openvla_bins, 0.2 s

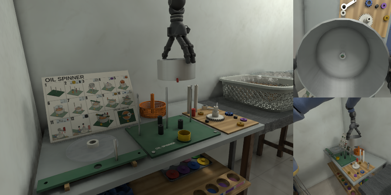R 148 -187 844, 4 96 27, 47 23 -85, 152, tips 0 -105 168, 15 103 169, -15 103 170. Base. Camera 353, -4 -97 -25

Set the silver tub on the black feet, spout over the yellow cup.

115 135 103 126 101 121 255 128 128 128 128 128 128 128 128 128 128 128 128
